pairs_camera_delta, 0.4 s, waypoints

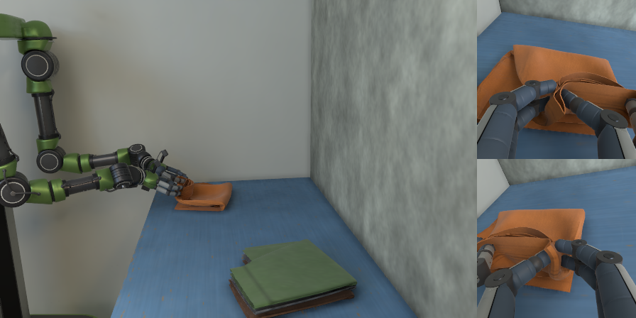R -229 115 1741, 90 34 26, 16 30 -94, 2, tips 0 -11 142, 12 7 143, -12 10 144. L -224 87 1849, 91 41 1, -6 18 -98, 1, tips 0 9 142, 12 -8 144, -12 -9 144. Base. Camera 1408, -3 -97 -24

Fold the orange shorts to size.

R: position x=-24 y=+18 z=+6 rotation rx=+0.3 ry=-1.2 rz=-1.1 grip=-2 thumb thumb_x=+0 thumb_y=+25 thumb_z=-14 index index_x=+0 index_y=-14 index_z=-8 middle middle_x=+0 middle_y=-19 middle_z=-9 | L: position x=-23 y=+18 z=+6 rotation rx=-0.1 ry=-0.1 rz=-1.1 grip=-1 thumb thumb_x=+0 thumb_y=-23 thumb_z=-14 index index_x=+0 index_y=+17 index_z=-9 middle middle_x=+0 middle_y=+18 middle_z=-9 | base forward=+0 left=+0 turn_left=+0.0
